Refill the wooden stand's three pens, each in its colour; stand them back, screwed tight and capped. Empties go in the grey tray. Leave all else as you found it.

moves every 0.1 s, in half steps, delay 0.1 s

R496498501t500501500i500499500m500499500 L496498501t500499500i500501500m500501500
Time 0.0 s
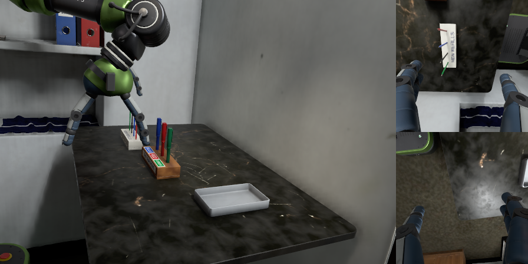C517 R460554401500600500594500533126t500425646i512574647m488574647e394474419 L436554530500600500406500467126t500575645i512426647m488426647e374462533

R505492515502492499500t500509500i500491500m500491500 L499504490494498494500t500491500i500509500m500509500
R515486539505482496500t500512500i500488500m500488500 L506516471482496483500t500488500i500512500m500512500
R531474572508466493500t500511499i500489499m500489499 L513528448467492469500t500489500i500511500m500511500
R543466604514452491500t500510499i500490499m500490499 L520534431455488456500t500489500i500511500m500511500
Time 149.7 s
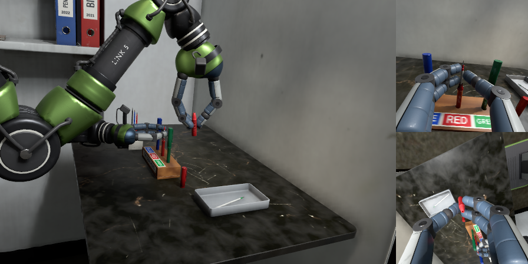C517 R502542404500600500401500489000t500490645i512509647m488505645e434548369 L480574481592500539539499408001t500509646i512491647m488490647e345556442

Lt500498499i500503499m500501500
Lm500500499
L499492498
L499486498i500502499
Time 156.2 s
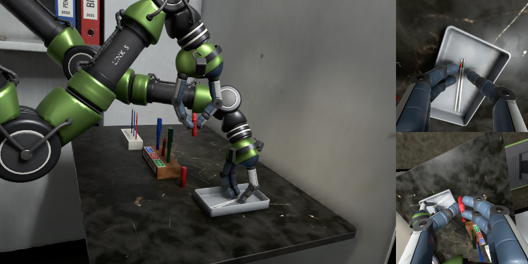C517 R502542404500600500401500489000t500490645i512509647m488505645e434548369 L536594435506600504565500424015t500517646i512486646m488483646e435526448

L470396532523514486500t500499500
L452390555537522478500
L439390572547526475500m500501500
L430394583554530470500
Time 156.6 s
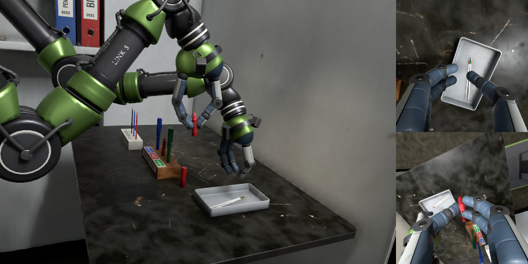C517 R502542404500600500401500489000t500490645i512509647m488505645e434548369 L532580440514598515559504419014t500516646i512485647m488484646e429532448

L425396587557532469500
L418402587561534466500
L412406587560536464500
L403416583547538462500
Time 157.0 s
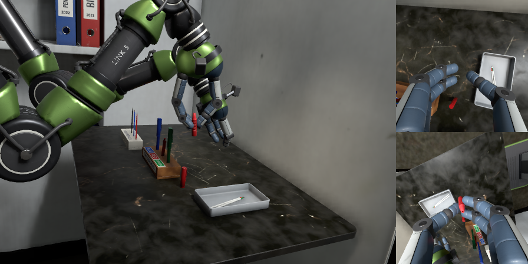C517 R502542404500600500401500489000t500490645i512509647m488505645e434548369 L522564454536585538546519413014t500516646i512485647m488485646e415543449

L395428579525540461500
L386444572497544459500
L378458564472546458500
L371474557455550458500
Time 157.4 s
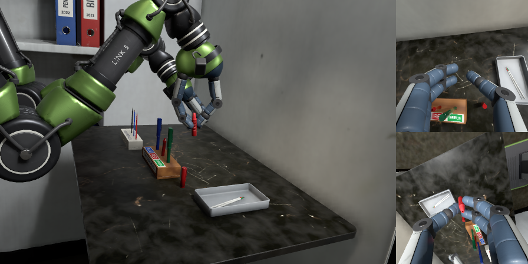C517 R502542404500600500401500489000t500490645i512509647m488505645e434548369 L506553467561570536531521407014t500516646i512485647m488485646e396553453

L368488552447550458500
L367504557446550456500
L369518564452542454500
L373530576474518452500
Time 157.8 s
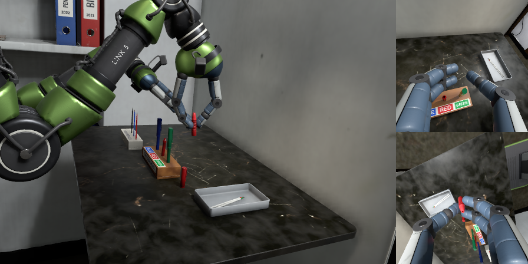C517 R502542404500600500401500489000t500490645i512509647m488505645e434548369 L487552475580560499506491401014t500516646i512485647m488485646e375557456

L379542582498490453500
L387554586517470453500
L394564590524460457500
L400570595527458458500
